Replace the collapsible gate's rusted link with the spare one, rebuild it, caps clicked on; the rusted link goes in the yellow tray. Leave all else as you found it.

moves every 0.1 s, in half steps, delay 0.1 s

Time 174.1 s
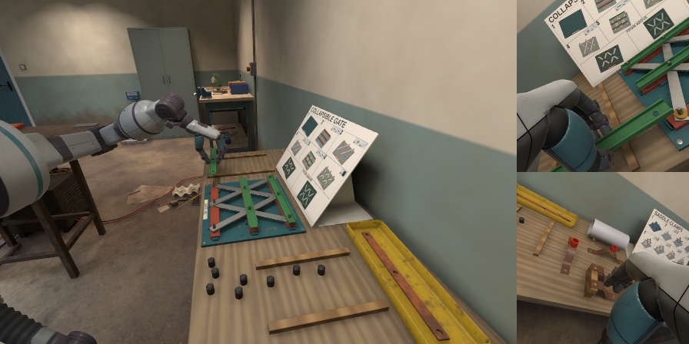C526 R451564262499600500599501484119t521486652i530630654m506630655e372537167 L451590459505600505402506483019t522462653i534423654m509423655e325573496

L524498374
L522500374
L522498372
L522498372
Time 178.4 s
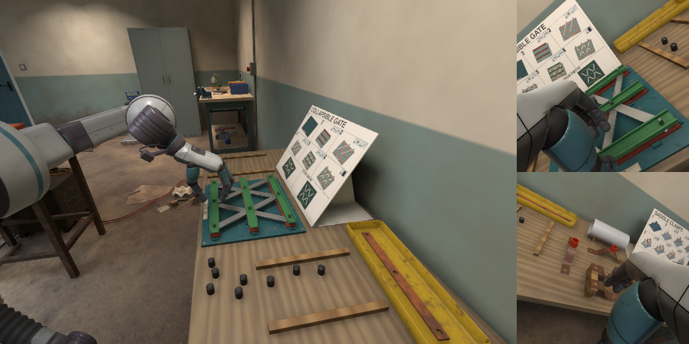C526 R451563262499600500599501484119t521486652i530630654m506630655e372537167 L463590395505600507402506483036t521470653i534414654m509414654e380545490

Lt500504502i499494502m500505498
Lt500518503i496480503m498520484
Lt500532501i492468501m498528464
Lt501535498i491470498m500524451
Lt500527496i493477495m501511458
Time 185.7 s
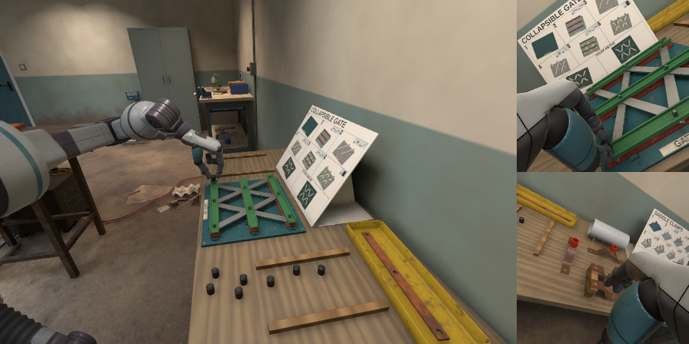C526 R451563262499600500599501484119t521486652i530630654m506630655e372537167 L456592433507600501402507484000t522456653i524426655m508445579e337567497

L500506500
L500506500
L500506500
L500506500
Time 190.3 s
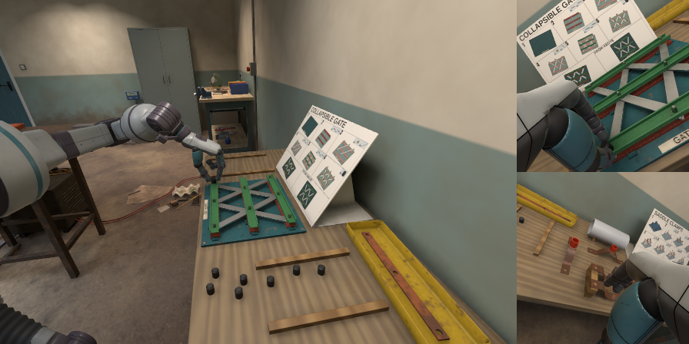C526 R451563262499600500599501484119t521486652i530630654m506630655e372537167 L456594434507600501402507483003t522459654i524426655m509446593e336568497

Lt501493497i502512496m500500497
Lt501487495i503518494m500501496
Lt501485495i503518494m500500496
Lm500500496
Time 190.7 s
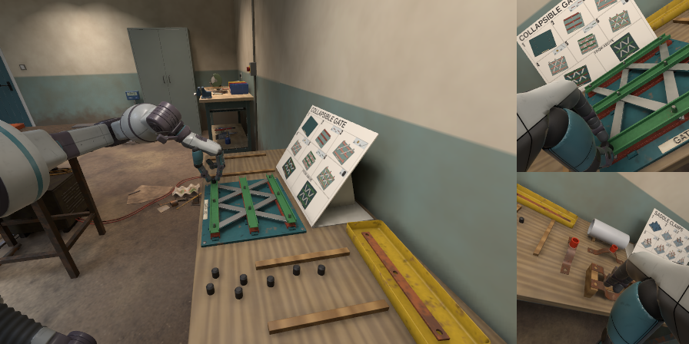C526 R451563262499600500599501484119t521486652i530630654m506630655e372537167 L456594434507600501402507483001t521459653i524429655m509446589e336568497

Lm500500496
Lm500500496
Lt502483494i503519493m500500496
L498506500t503481493i504520492m500500496
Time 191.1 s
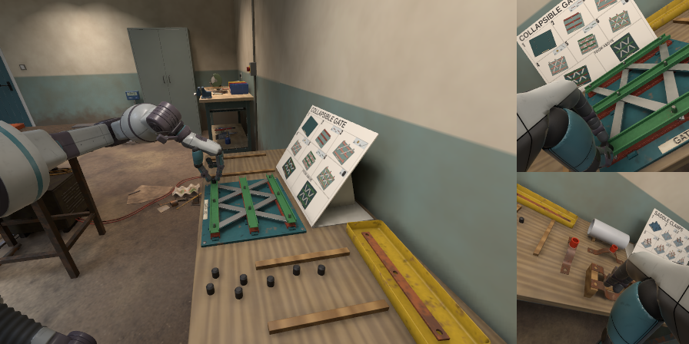C526 R451563262499600500599501484119t521486652i530630654m506630655e372537167 L456594434507600501402507483001t521458653i524429655m509446584e336568497

L498510500i504521492m500500496
L498514500m500500497
L500516500m500499497
L500518500498498502500
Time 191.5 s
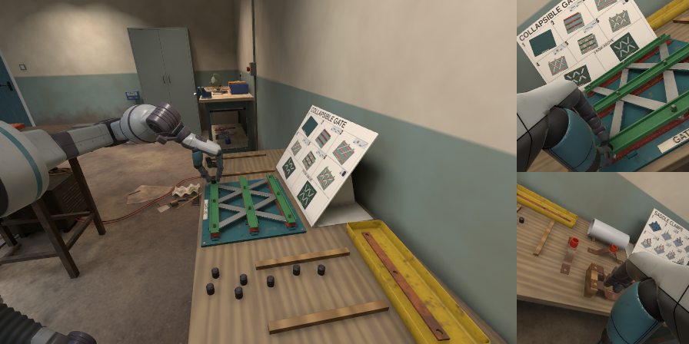C526 R451563262500600500599500484119t521486652i530630654m506630655e372537167 L456595434508600501402508483000t521458652i526429655m509446580e336568497

L498518500
L498518500500500502500
hold
hold
L500512502t502491498i501511497
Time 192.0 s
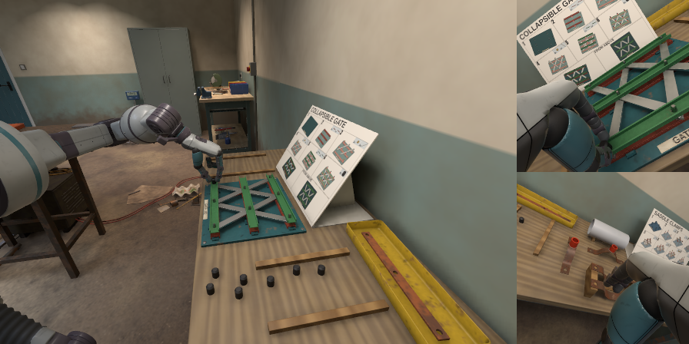C526 R451563262500600500599500484119t521486652i530630654m506630655e372537167 L456595434508600501402508483000t521457652i526428655m509445579e336568497

L500506502t500501500i500501500
L498502500i500499500
L498498500
L500484500t500501500i500500499
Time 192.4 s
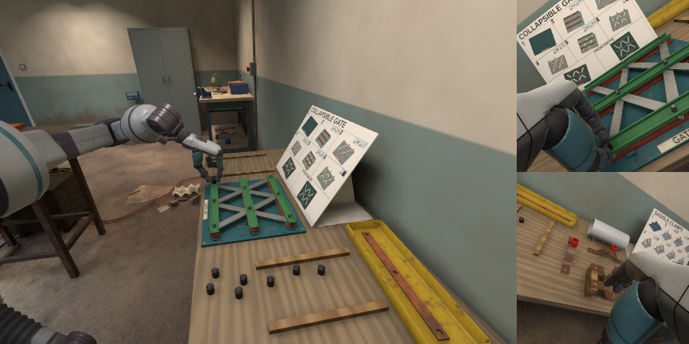C526 R451563262499600500599501484119t521486652i530630654m506630655e372537167 L456595434507600501402507483003t520459652i525426656m509445579e336568497

L502472498i500500499
L515472478t500505500i499496499m500500501
L532480451t500507501i498491500m500501507
L551490425t501506501i498493500m500502509
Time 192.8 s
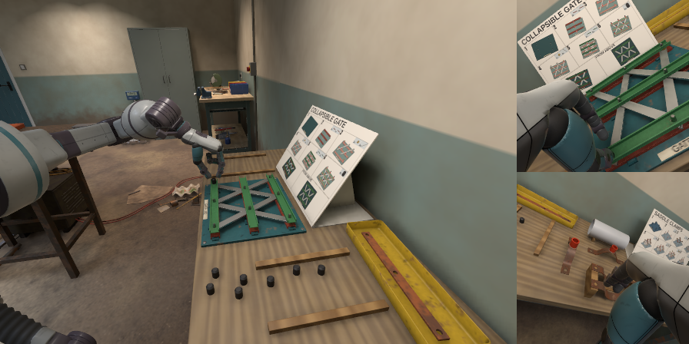C526 R451563262500600500599500484119t521486652i530630654m506630655e372537167 L459589429507600501402507483009t520463652i525422655m509445581e344564497

L562496407t501503501m500501509
L567498398m500500503
L567498396m500500503e629432471
L567500396m500500503e630442459
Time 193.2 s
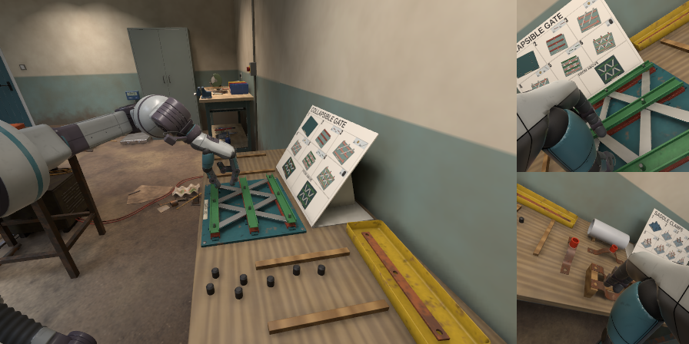C526 R451563262499600500599500484119t521486652i530630654m506630655e372537167 L474589408506600501402506483013t521466653i523418655m509447589e372549493

L567500396
L567500396m500499502
L567498398m500499502
L567500398
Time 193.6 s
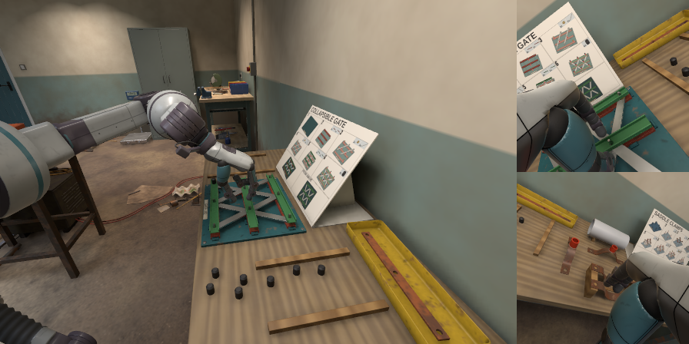C526 R451563262499600500599500484119t521486652i530630654m506630655e372537167 L488589385506600502402506483013t521466653i523418655m509446592e399537480

L567500398e601468424
L567500398e596478419
L567500398
L567500398
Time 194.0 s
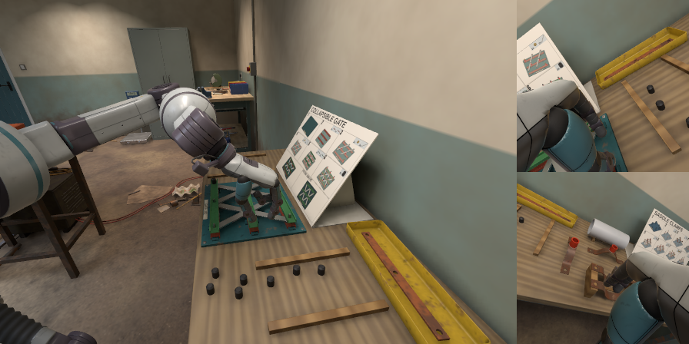C526 R451563262499600500599501484119t521486652i530630654m506630655e372537167 L503589363506600502402506483014t521466653i523418655m509446593e421530461

L566502401
L559516410e564498419
L549532427498500498500
L531540458
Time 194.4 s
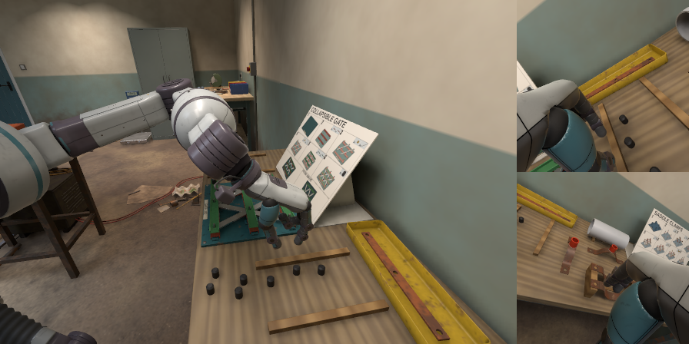C526 R451563262499600500599501484119t521486652i530630654m506630655e372537167 L517594342506600501402506483013t521466653i523418655m509446593e436528442

L514534484
L502520500
hold
hold
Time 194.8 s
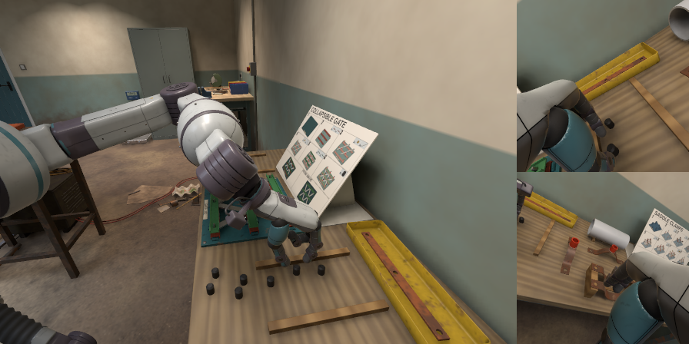C526 R451563262500600500599500484119t521486652i530630654m506630655e372537167 L518597341506600501402507482013t521466653i523418655m509446593e438530439

hold
L502518498500502500500t500498500i500501500
L503534496t500495500i500504500
L501528496
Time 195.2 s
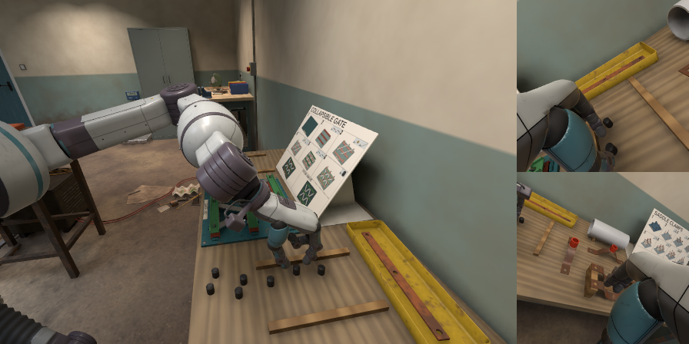C526 R451563262500600500599500484119t521486652i530630654m506630655e372537167 L518601340506600501402507483011t521464653i523419655m509446593e438531439

L500512498500500498500t500496500i500504500
Lt500496500i500504500
Lt500496500i501504500
Lt500496500i501505500
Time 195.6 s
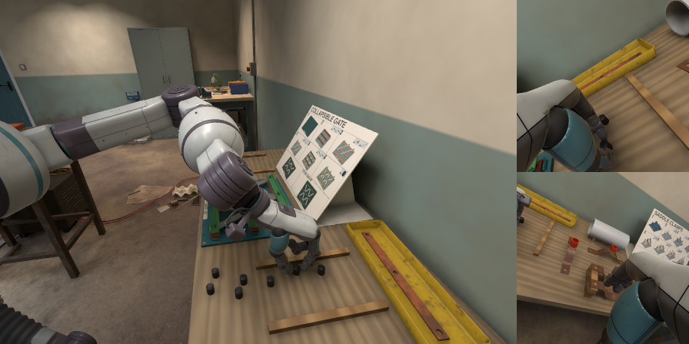C526 R451563262500600500599500484119t521486652i530630654m506630655e372537167 L518602340507600501402507483004t521459653i524424655m509446593e438532439

Lt500501500i500501500
Lt500496499i500504499m500500499
Lt501491497i501508497m500500496
Lt501488496i502511496
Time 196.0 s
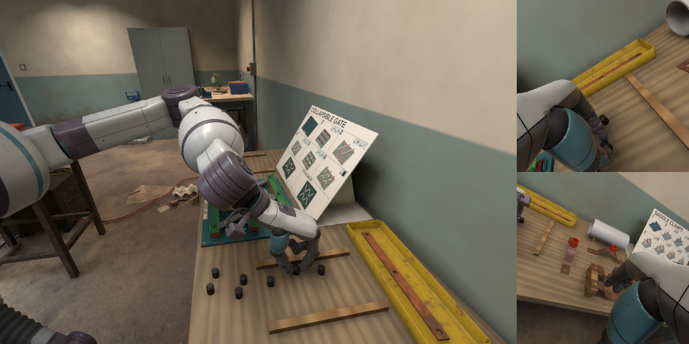C526 R451563262499600500599501484119t521486652i530630654m506630655e372537167 L518602340507600501402507483002t521458653i524426655m509446592e438532439

L500498500m500500496
L500486500t501489497m500500496
L501468504m500500496e496492503
L497450523t502491498i501509498m500500496e484488520
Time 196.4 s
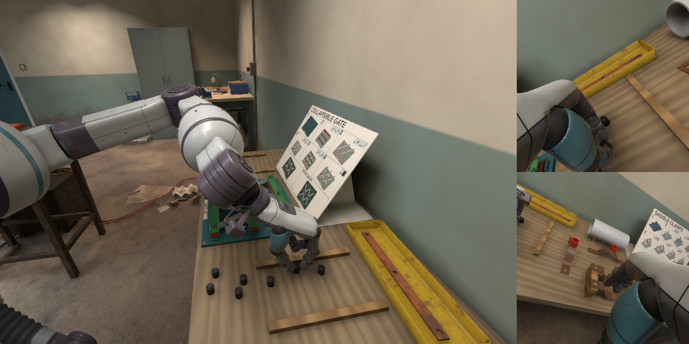C526 R451563262499600500599501484119t521486652i530630654m506630655e372537167 L518598341507600501402508483001t521457653i524427654m509446586e438531439

L494440549t502495499i501505499m500500496e471484538
L493454584t501496499i500504499m500500496e452488565
L490476612t501496499m500499497e440506580
L490490624t501495499e429516590
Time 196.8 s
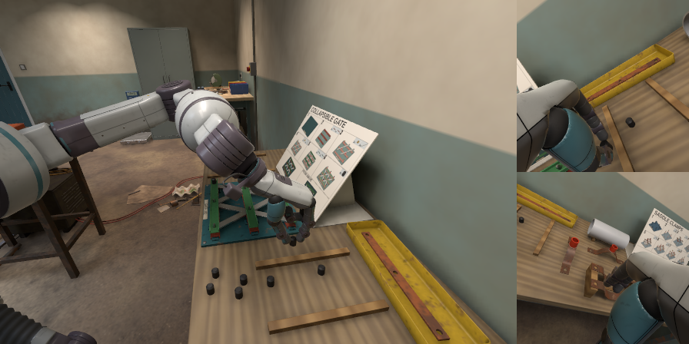C526 R451563262500600500599500484119t521486652i530630654m506630655e372537167 L516589357508600501402508483002t521458653i524426655m509445582e428529453

L488500627e427526586
L488500625t501494498i501506498e424528581
L488500625t501493498i501507498m500500499
L488500625t501492498i501508498m500500498
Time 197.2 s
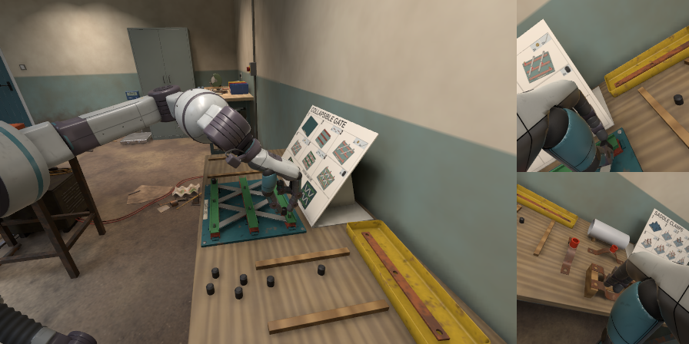C526 R451564262499600500599501484119t521486652i530630654m506630655e372537167 L514590384507600501402507483002t521458653i524426655m509445581e411535471

L490500626t502491498i502509498
L490500624t502489497i502510497
L488500625i502511497e422534551
L488500625t502488497e425538544
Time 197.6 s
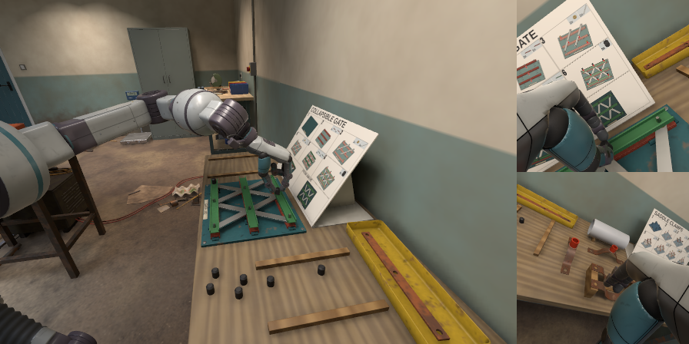C526 R451563262500600500599500484119t521486652i530630654m506630655e372537167 L511589412507600501402507484001t521457653i525427655m509445579e393541483

L490502624
L491500616i501511496
L491502602
L494504575502500500500
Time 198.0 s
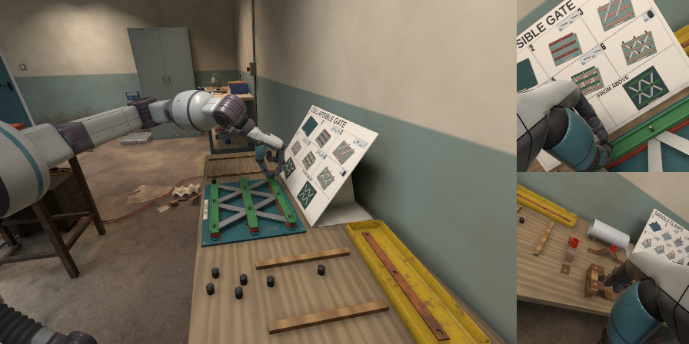C526 R451563262500600500599500484119t521486652i530630654m506630655e372537167 L509590437507600500402507484001t521457653i524426655m509445579e379547490

L496508547
L499506520
Lt502491497i502510497
Lt502494498i501506498
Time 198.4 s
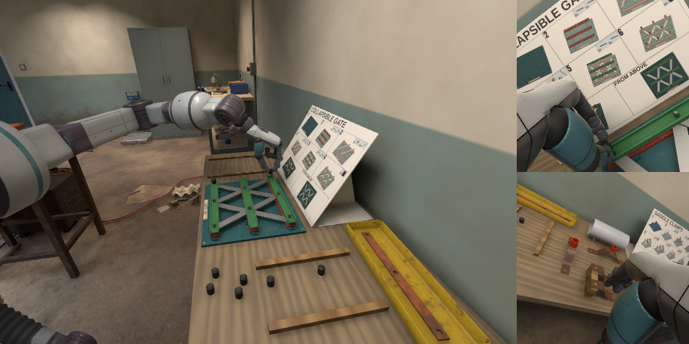C526 R451563262499600500599501484119t521486652i530630654m506630655e372537167 L508591443507600501402507484001t521457653i524426655m509445579e376548491

Lt502496499i501505499
Lm500500501
L498504500500498500500t501495499m500500502
L498508500
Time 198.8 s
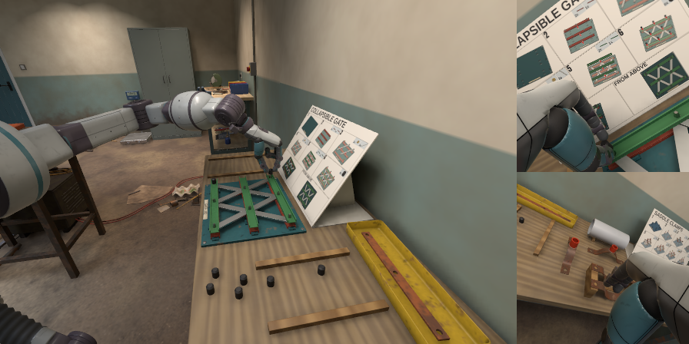C526 R451563262499600500599501484119t521486652i530630654m506630655e372537167 L508591443507600501402507483002t522458653i524426655m509445580e376548491

L498510500
L498508500
L500506500
L500506498
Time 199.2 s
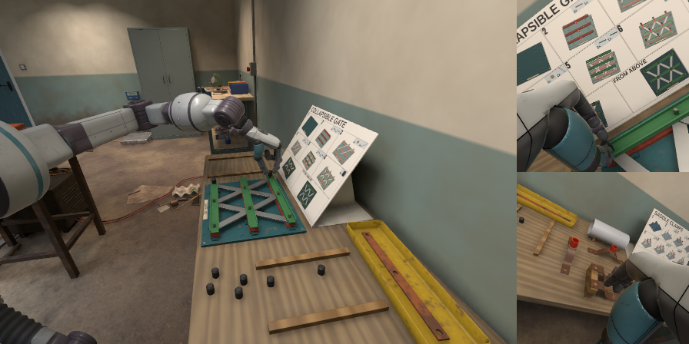C526 R451563262499600500599501484119t521486652i530630654m506630655e372537167 L508593443507600501402507483002t522458653i524426655m509445581e376548492

L500506498
L500506500
hold
hold
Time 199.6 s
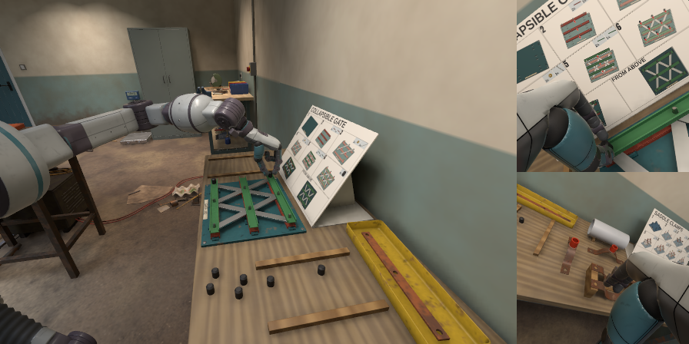C526 R451563262499600500599501484119t521486652i530630654m506630655e372537167 L508594443507600501402507483002t522458653i524426655m509445581e376549492

hold
L500506500t501493498i501507498m500500501
L500512500t501491497i501509497m500500499
L500516500i501510497
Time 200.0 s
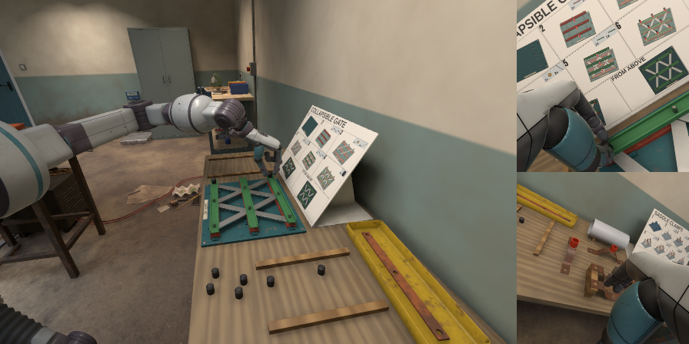C526 R451563262500600500599500484119t521486652i530630654m506630655e372537167 L508595443507600501402507483002t522457653i524426655m509445581e375549492

L500516500t501488497i501511496m500500498
L500518502t502486496i502513495
L500518502t502484496i502515495
L502518502t503482494i503517494
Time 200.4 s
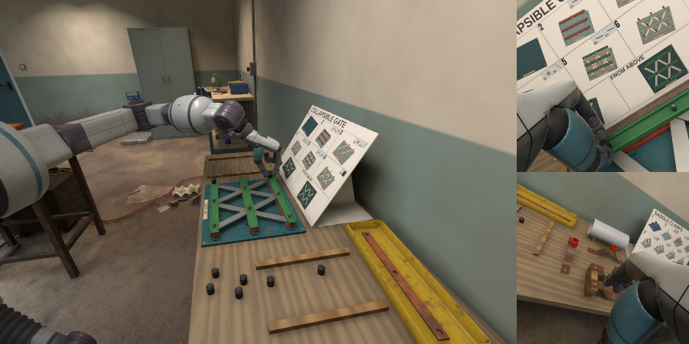C526 R451563262500600500599500484119t521486652i530630654m506630655e372537167 L508595443508600501402508483001t522457653i524427654m509445579e375549492

L502518502t503481494i503519494
Lt503480493i503520493m500499499
hold
Lt502485495i502515495
L502512502t501495499i501505499m500501500
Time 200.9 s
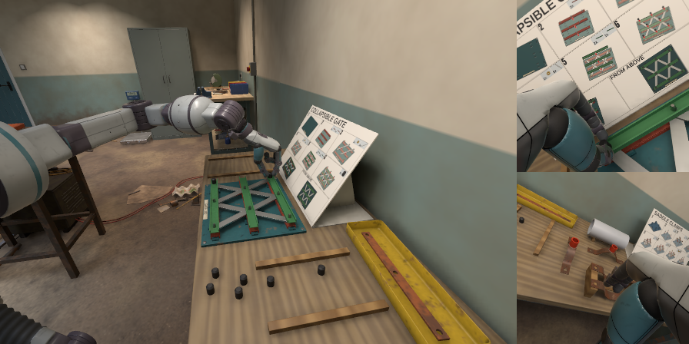C526 R451563262500600500599500484119t521486652i530630654m506630655e372537167 L508595443508600501402508483001t522456653i524427655m509444579e375549492

L502506502t500501500i500499500m500501501
L502502502
L502496502i500499500
L500482502t501500500i500499500
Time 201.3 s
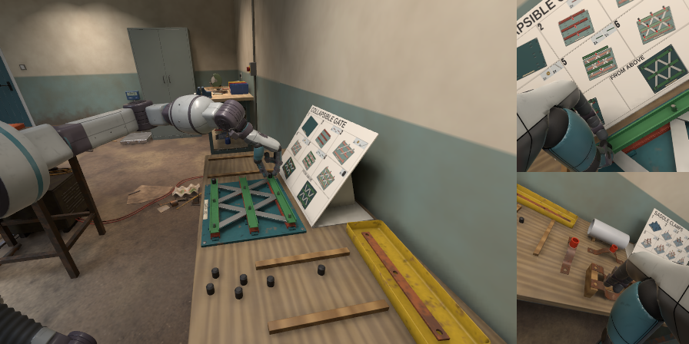C526 R451563262499600500599501484119t521486652i530630654m506630655e372537167 L508595443507600501402507483004t521459653i524425655m509445579e376549492

L499468494t500502500i499497500
L493470465t500506500i499494500m500500502
L486480427m500503505
L482492395500500502500m500501508e539486487
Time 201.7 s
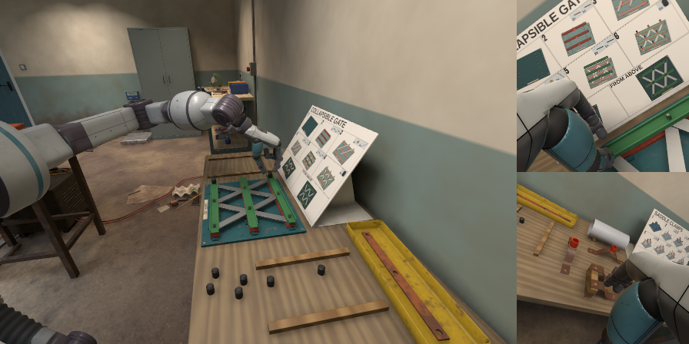C526 R451563262499600500599500484119t521486652i530630654m506630655e372537167 L506589433507600501402507483011t521464653i523420655m509447583e378547491

L480498376t500502500i500498500m500500505e552484479
L479502370m500500503
L477500370m500500503
L477500370
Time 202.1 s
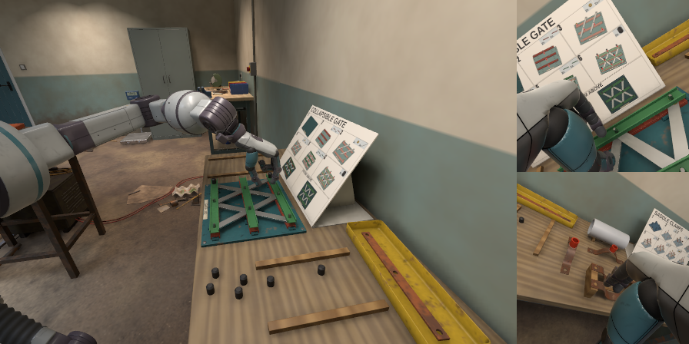C526 R451563262499600500599501484119t521486652i530630654m506630655e372537167 L502589408507600501402507483013t521465653i523418655m509447588e390542485

L477500368m500500503e577472454
L477500368m500500503
L477502368
L477498368m499499502e584464431
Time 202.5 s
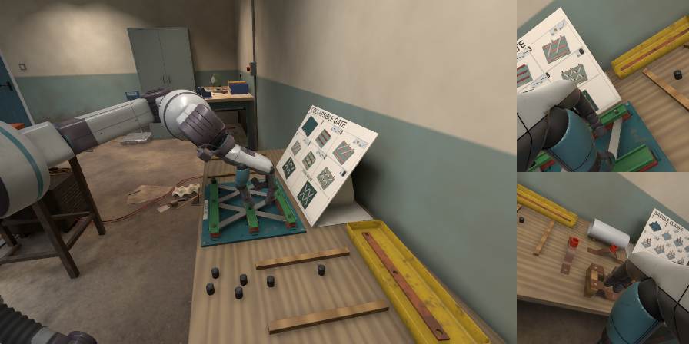C526 R451563262499600500599501484119t521486652i530630654m506630655e372537167 L497589379507600501402507483013t521465653i523418655m509447591e407534474

L477500368e586468420
L477502368e584466414
L479502370m500500501e581470409
L480514380e575482408
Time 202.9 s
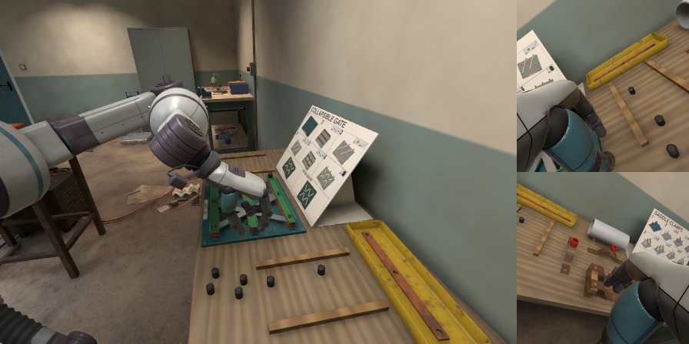C526 R451563262499600500599501484119t521486652i530630654m506630655e372537167 L492589350507600501402507483013t521465653i523418655m508446592e426527455

L481528398e563490413
L487538435e541502444
L496536470e521512475
L497524492
